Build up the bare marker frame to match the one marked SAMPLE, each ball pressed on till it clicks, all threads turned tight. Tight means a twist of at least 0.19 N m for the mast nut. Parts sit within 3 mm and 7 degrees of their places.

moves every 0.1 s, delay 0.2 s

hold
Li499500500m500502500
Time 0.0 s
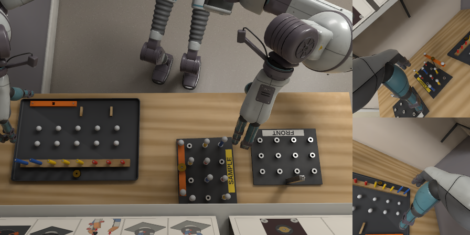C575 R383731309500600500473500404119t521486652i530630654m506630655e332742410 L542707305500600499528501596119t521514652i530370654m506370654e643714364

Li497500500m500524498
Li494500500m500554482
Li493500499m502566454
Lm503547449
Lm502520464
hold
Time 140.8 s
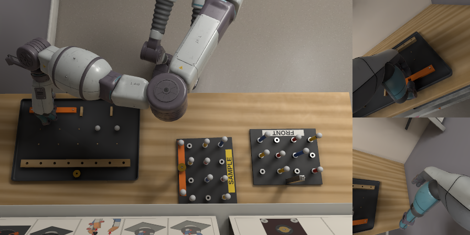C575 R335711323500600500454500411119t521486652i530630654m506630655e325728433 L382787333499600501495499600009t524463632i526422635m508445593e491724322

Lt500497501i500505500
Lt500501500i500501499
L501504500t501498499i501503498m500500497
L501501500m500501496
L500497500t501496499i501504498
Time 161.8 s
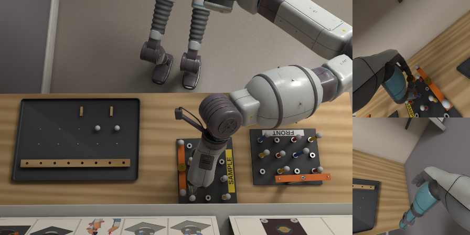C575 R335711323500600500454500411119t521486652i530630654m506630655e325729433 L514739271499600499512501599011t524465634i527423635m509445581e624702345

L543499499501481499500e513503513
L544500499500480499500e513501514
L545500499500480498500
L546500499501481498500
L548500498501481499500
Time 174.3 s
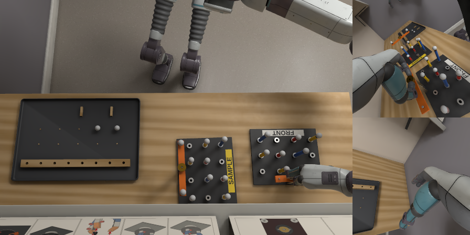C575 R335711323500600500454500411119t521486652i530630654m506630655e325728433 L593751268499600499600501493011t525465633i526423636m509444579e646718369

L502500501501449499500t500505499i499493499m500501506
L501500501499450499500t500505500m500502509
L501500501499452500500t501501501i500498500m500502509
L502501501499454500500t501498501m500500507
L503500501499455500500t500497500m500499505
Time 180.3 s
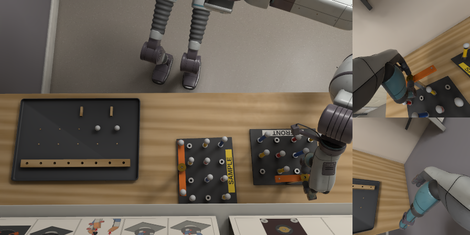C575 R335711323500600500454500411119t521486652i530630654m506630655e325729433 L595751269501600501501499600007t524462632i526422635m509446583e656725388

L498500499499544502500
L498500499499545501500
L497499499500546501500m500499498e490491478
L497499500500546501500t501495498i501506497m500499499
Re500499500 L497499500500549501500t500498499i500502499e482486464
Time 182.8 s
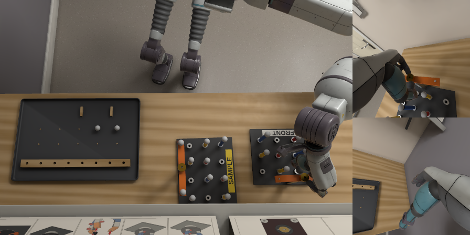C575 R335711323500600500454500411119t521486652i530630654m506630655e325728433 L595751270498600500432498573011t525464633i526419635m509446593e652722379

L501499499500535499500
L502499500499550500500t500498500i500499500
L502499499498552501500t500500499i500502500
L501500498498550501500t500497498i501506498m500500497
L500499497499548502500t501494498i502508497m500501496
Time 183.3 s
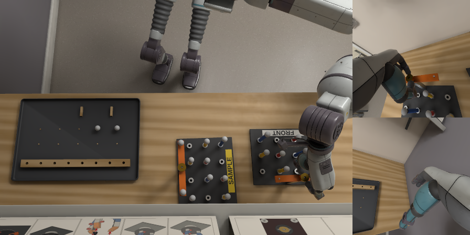C575 R335711323500600500454500411119t521486652i530630654m506630655e325728433 L595751270501600501464499593010t524462633i526418635m509446593e653723382

L500499498499546502500t501494498i501507497
L500498498499544502500t501494498i501506498m500500496
L500499498499544502500t501493498m500500496
L499499498499545502500i501506498m500500496
L498499498500545502500t500492498i501507498m500500496
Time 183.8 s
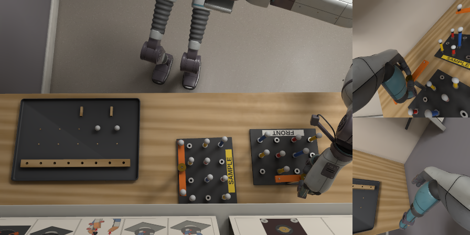C575 R335711323500600500454500411119t521486652i530630654m506630655e325728433 L595751269502600501544499590007t525462633i526422634m509446587e656725390

Re499500500 L498499498500546501500t500493498i501506498m500500497e488491472
L498499499500549501500t500497499i500502499m500500499
Re500500499 L497498499500554501500t500500499i500499500m500500502e477484457
L497499499501544500500m500500503
L498499499501525500500t500500499i500498500
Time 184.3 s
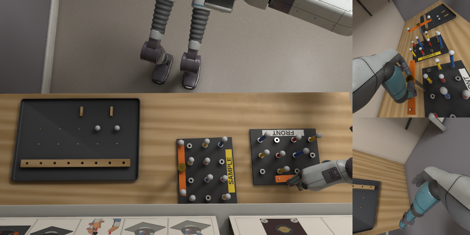C575 R335711323500600500454500411119t521486652i530630654m506630655e325728433 L594751269500600499596501528008t524462633i526422635m509446583e652722379

L499500500501497499500t500500499i500498500
L501501500501469499500t500501500i500497500
L501501501501453499500t500503501i500496500
L501500501501450500500t500503500
L501500501500451500500
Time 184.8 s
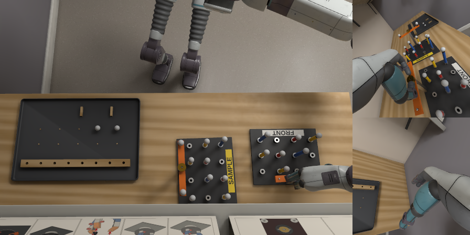C575 R335711323500600500454500411119t521486652i530630654m506630655e325729433 L594751268500600500597500524012t525465633i526419635m509446586e649721373

L501501501499453500500
L502501501499454499500m500500503
L502500501499455499500i499500500m500500505
L501499501499455499500m500499505
L500500502499455499500i499499500m500499504
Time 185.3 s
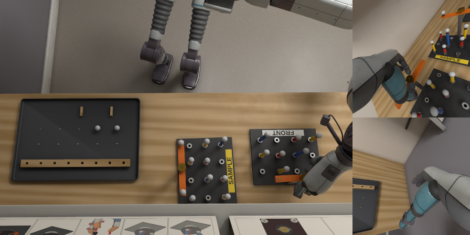C575 R335711323500600500454500411119t521486652i530630654m506630655e325729433 L595751269500600501547499588016t525468633i526417635m509446588e656725389

L500500502499453499500
L501500501499452499500
Re499500500 L501499501500449498500t499497500i500503500e488489472
L500499501500445498500t500495500i501505500
L500497501500449497500t500496500
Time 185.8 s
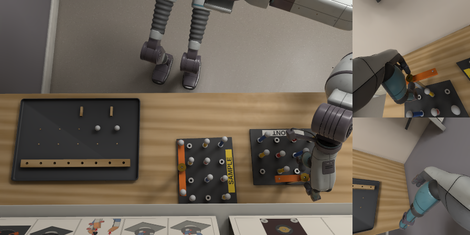C575 R335711323500600500454500411119t521486652i530630654m506630655e325729433 L595751270499600500469499595017t525468633i525416635m509445592e655725387

L499499500500467497500i500504500
L500500500500486498500t500499500i500499500
Lt500499500
Lt500501500
Lt500500499i500504499
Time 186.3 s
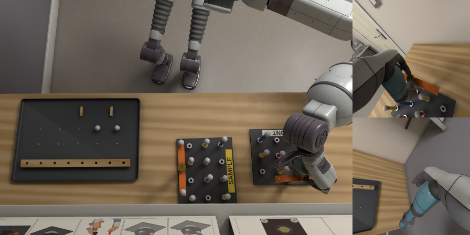C575 R335711323500600500454500411119t521486652i530630654m506630655e325729433 L595751270499600500422499562010t524463633i526420635m509445592e649720373

Lt500496498i501507498m500500496
Lt500493497i501509497
L500500500500510500500m500500496
L500500499500531500500t501494498i501507497m500500496
L500500499500547500500m500500496
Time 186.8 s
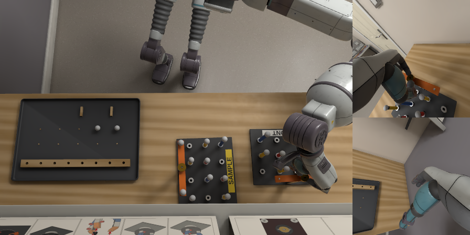C575 R335711323500600500454500411119t521486652i530630654m506630655e325729433 L595751270500600500422500563008t524462632i526422634m509445589e649720373

L499500499499552501500t501494498i501508497m500500496
L499500498499551502500m500500496
L498500498499549502500t501494498m500500496
L498500498499547502500
L498500499499545502500m500499497
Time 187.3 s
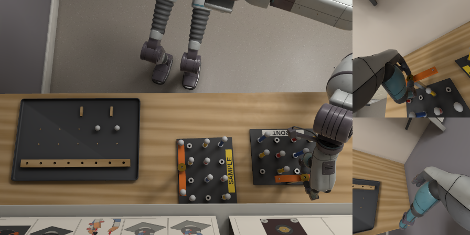C575 R335711323500600500454500411119t521486652i530630654m506630655e325729433 L595751269501600501492499600007t524462632i526422635m509445583e655725387

L498500499499544502500
L497500499500544501500
L497499499500544501500
Re499500500 L497499499500545501500e489491475
L497499500500547500500t501496499i500503499
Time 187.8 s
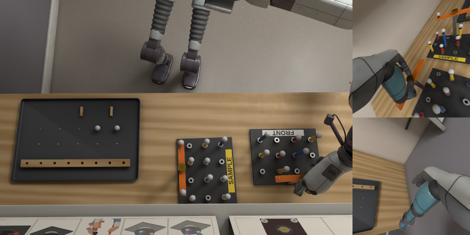C575 R335711323500600500454500411119t521486652i530630654m506630655e325729433 L595751269500600500566500575008t523462633i526423635m509444579e656725388

L497499500500551500500t500499500i500499500
Re500500499 L497500500500546500500t500500499e479487462
L498501500501529500500t500500499i500498500
L499500500501503499500t500500499i500498500
L500501501502474498500t499501499
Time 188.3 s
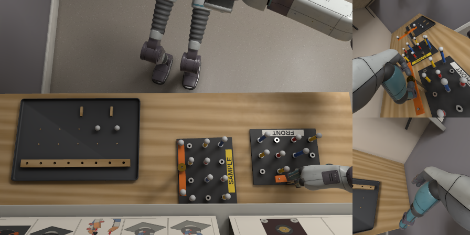C575 R335711323500600500454500411119t521486652i530630654m506630655e325728433 L594750268499600498600501505010t524464633i526423635m509444579e649720373

L501501501501455499500t499504499i499495500
L502501502501450499500t500505500i499496500
L502500501500451500500
L501500501499453500500t501501501i500498500m500501503
L501501501499454499500t501499500m500501508
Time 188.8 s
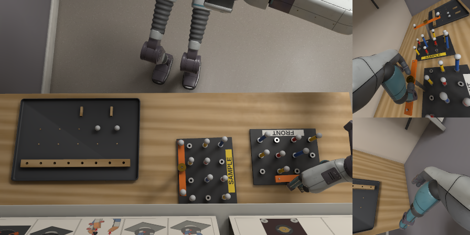C575 R335711323500600500454500411119t521486652i530630654m506630655e325729433 L594751269500600501582499557018t523469632i526418635m509444579e653723381

L502501501499455499500t501498500m500502509
L502501501499455499500t500499500m500500509
L501499502499455499500
L501500502499454499500m500499504
L501500501500452498500
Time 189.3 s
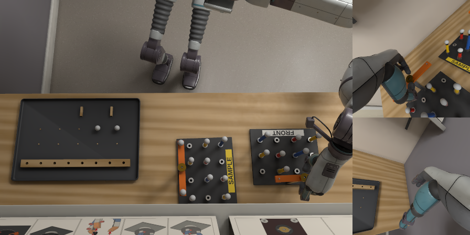C575 R335711323500600500454500411119t521486652i530630654m506630655e325729433 L595751269500600501517499598017t524468633i526416635m509446590e656726390

Re499500500 L501500501500448498500t500497501i500502501e487489471
L500499501500445498500t500496501i500504501
L501497501499450497500t500496500i500505500
L500498501500467497500t500497500i500505500
L501499500500495498500i500500499
